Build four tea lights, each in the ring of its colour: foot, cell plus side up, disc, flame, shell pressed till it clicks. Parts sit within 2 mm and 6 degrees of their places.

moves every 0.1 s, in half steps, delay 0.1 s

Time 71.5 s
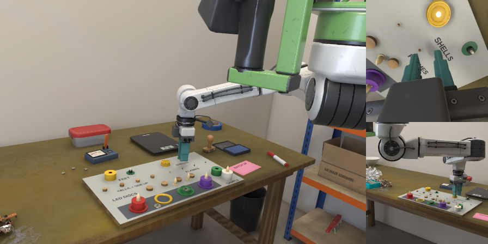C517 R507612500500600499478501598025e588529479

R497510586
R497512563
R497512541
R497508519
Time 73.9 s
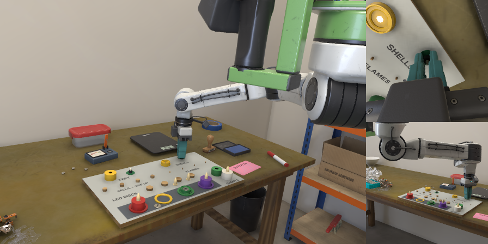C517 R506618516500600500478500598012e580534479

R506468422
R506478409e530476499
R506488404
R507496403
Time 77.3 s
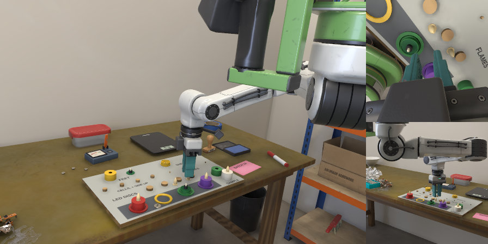C517 R511610465500600500478500598023e593528478

R508518551
R503510524
R501502507
hold
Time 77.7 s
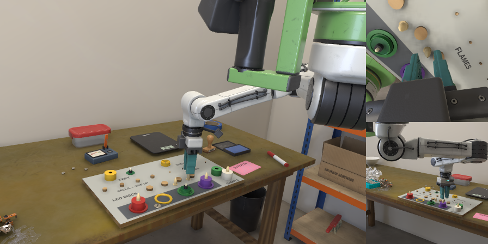C517 R513613474500600500478500598023e595530478

R500500500
R500502500
R500518500e493504501
R501532498
R500526500
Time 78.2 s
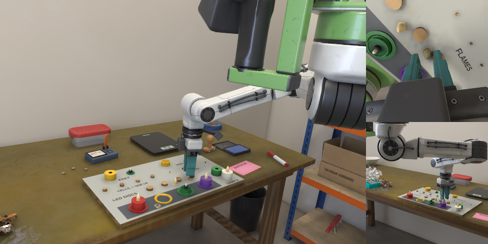C517 R513616474500600500478500598023e595530478

R500514500
hold
hold
R500498500500500500485
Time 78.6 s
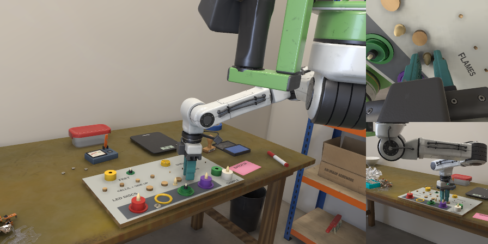C517 R513619474500600500478500598023e594532478

hold
hold
hold
hold
hold
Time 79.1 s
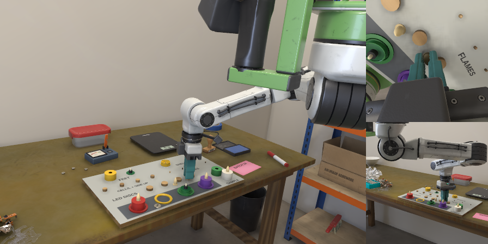C517 R513619474500600500478500598011e594532478

hold
R500492496500500500497
R499480488
R496466469
R493460447
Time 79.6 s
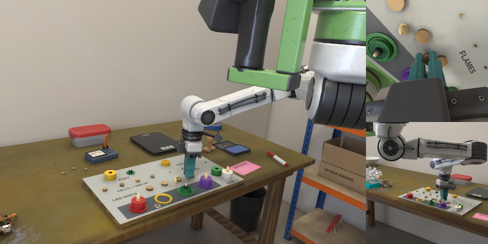C517 R512616472500600500478500598010e594531478

R491468428
R490480423
R491494437e476500503
R496502460
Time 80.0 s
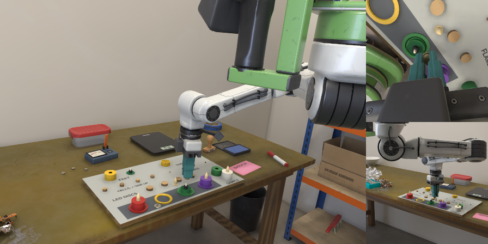C517 R510610457500600500478500598010e592529478

R498502481500500500500
hold
hold
hold
R500506500
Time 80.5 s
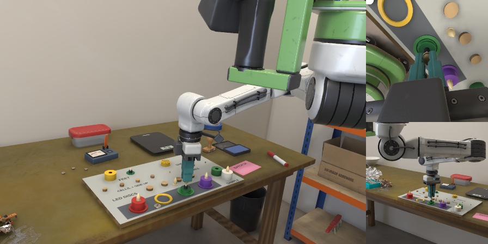C517 R510610454500600500478500598010e589529479

R500514500
R501522498
R501522498
R500518500
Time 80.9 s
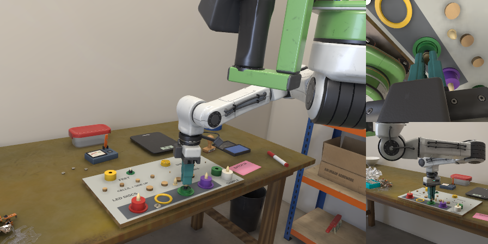C517 R510613454500600500478500598010e589531479

R500510500
R500506500
R501500498500500500506
hold
R500500500
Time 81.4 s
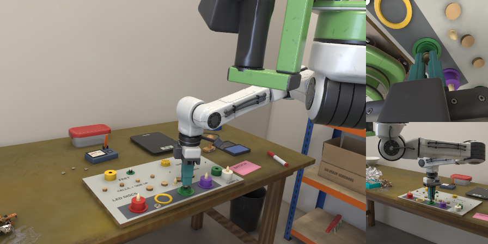C517 R510613454500600500478500598010e589532479

hold
hold
hold
R500496500
R500484500
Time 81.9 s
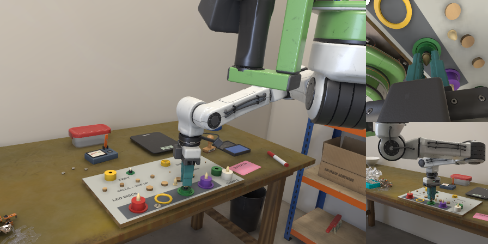C517 R510614454500600500478500598016e589532479

R502472501500502500535
R509468509500506500500
R519468521500510500500
R535480542500516500500
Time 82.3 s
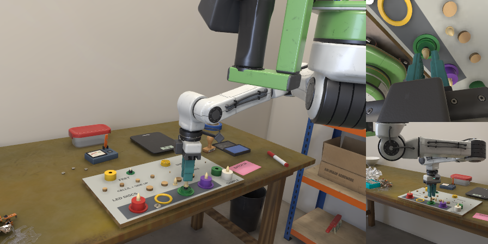C517 R511609454500600500480500598016e591529479

R547494557500520500500e557484489
R554500566500522500500e564484485
R558500567500522500500
R559498570500524500500
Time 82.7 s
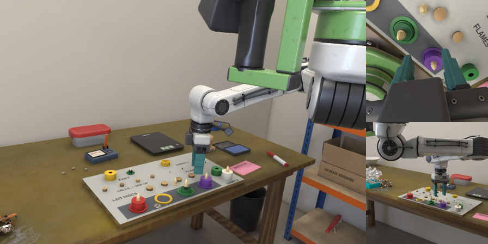C517 R520606466500600500494500600051e603525476

R559502570500524500500
R556516566500522500500
R552530562501522498500
R537538546501518498500e521514490
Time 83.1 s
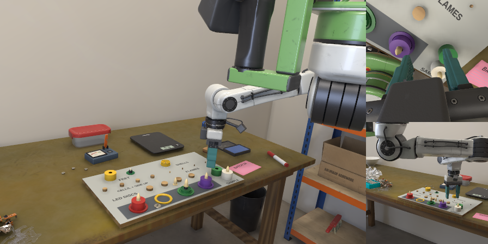C517 R533608481499600500511500599051e615525472

R523534530500512500500
R512520515500506500500
hold
hold
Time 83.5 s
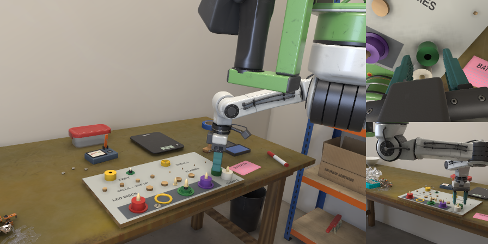C517 R539614488500600500521500598051e618529470

hold
hold
R498516499
R498530499
R498526499
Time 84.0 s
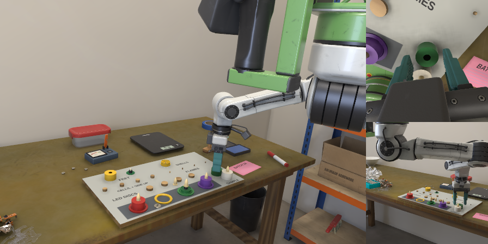C517 R538616488500600500521500598051e618530470

R500512500
hold
hold
R500500500500500500476
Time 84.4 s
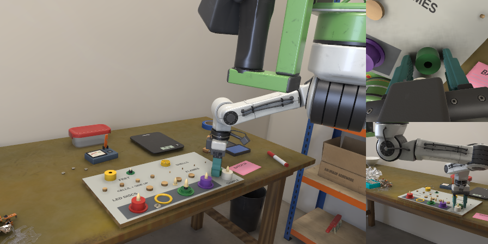C517 R538620488500600500521500598051e618532470

hold
hold
hold
hold
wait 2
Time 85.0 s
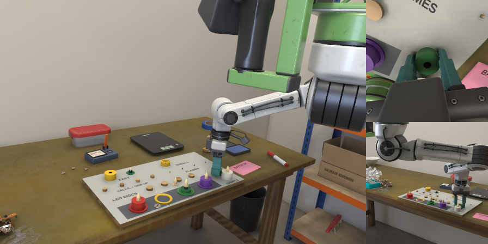C517 R538620488500600500521500598038e618532470

hold
R500496500
R499484497
R493466492
R478442473
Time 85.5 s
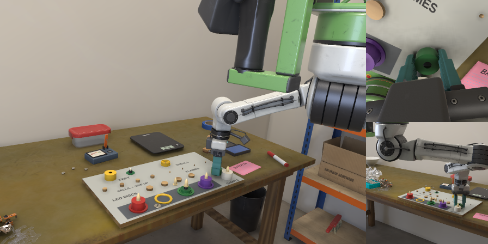C517 R538618488500600500521500598038e618532470

R463426454e481454511
R449436436
R439456426500500500500
R434480422e439496523
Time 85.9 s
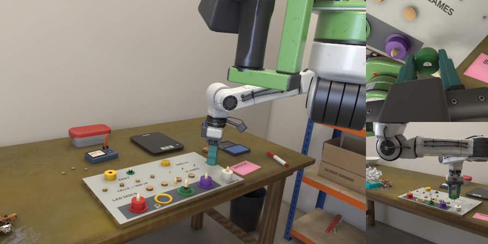C517 R531605479500600500521500598038e614524472

R437494421e435504523
R438500424e429512520
R442502428e428514518
R456516446
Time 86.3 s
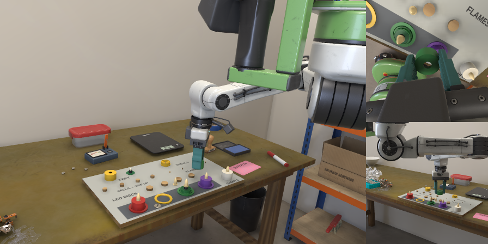C517 R515602460500600500521500598038e595525478

R472534466
R488540485
R496536496
R502522501
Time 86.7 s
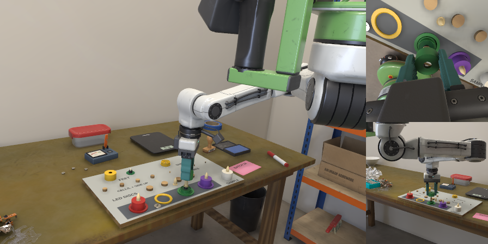C517 R510608454500600500521500598038e590530479

hold
hold
R500498500
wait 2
R500512500
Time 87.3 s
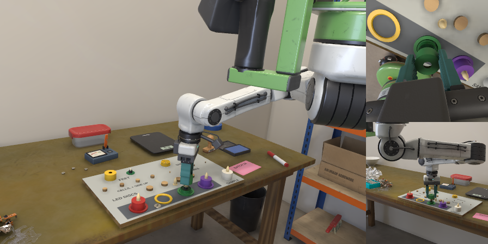C517 R510611454500600500521500598038e590532478

R500526500
R500528500
R500522500
R500520500
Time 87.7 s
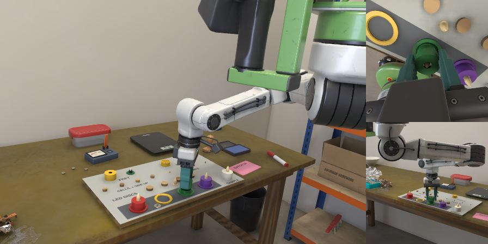C517 R510615454500600500521500598038e590535478

R500520500
R500522500
R500526500
R501528498
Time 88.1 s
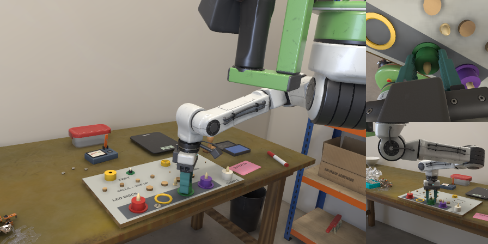C517 R510619454500600500521500598038e590538478

hold
hold
hold
R501510498
R501500498498502499510e497494501
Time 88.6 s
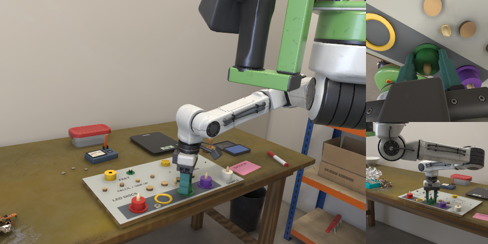C517 R510619454499600500521500598038e590539478

R501498498500502500506
R500498500500500500500
hold
hold
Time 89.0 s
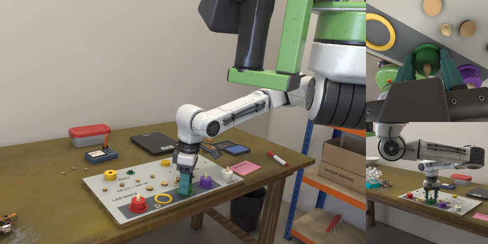C517 R510619454500600500521500598047e589538478

hold
R501496498
R501478498
R500456500
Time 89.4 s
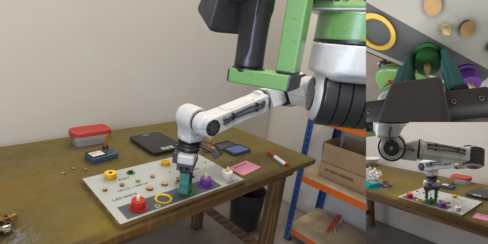C517 R510618454500600500521500598044e589537478

R500446504
R497450510500500500503
R488468528
R479488550
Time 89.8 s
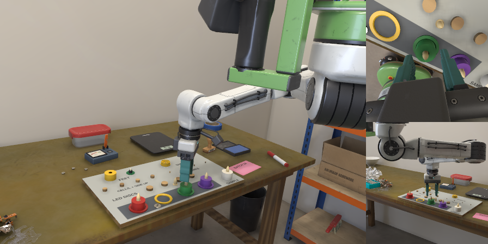C517 R509608455500600500521500598044e590531478

R474500570e483486503
R470500581e479490503
R466500586e474498503
R466500586e470502503
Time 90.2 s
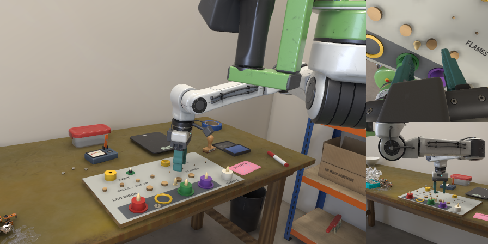C517 R503607471500600500521500598047e587528479

R467500587e465500503
R468502585
R467520582
R470536577
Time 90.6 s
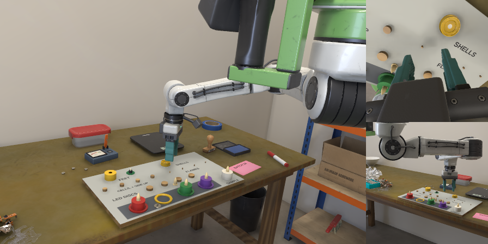C517 R496608490500600500521500598047e580529479

R478542556
R486536536
R494522517
hold
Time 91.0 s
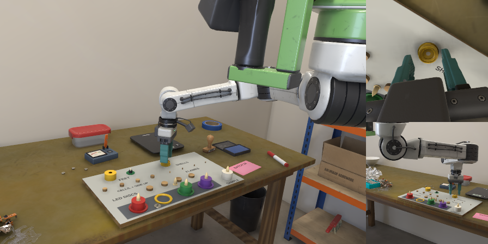C517 R492616501500600499521501598047e572535479

hold
hold
R501510498
R501518498
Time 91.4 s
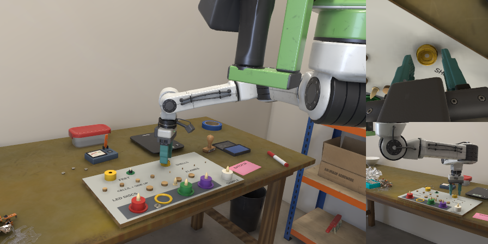C517 R492617501500600500521500598047e572536479

R501516498
R500508500500500500483e497496501
Re495494502
hold
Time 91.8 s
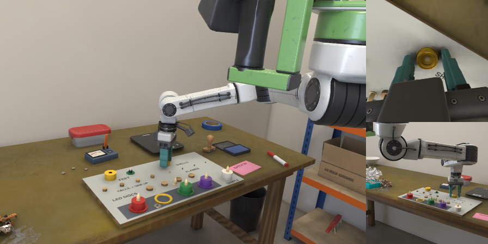C517 R492620501500600500521500598047e572537479

hold
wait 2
R501498498500500500495
R500494496500502500500
R499486488500506500500
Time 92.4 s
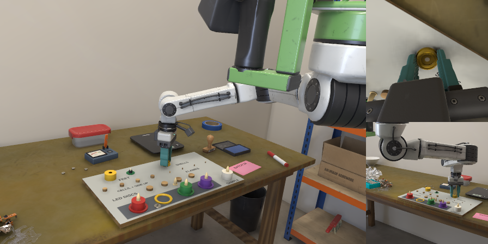C517 R492620500500600500521500598033e571537479

R500476464500518500500
R503468437500530500500
R504472412500538500500
R502480398500542500500e515492501
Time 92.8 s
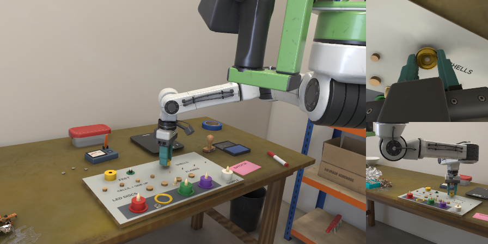C517 R492615493500600500534500594033e574534479

R501490391500542500500e504500500
R504498390498542499500e498508499
R504502390498542499500e492516498
R503502392498542499500e486522497
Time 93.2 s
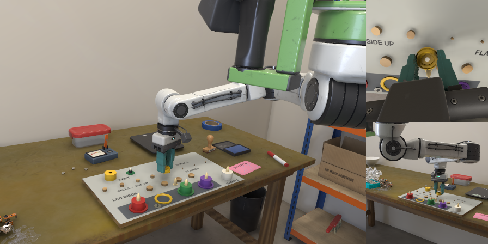C517 R492612470500600501561500579033e576534479

R502510394498542499500e478530495
R503520401499542502500e477538493
R501524427500534500500
R501522453500524500500
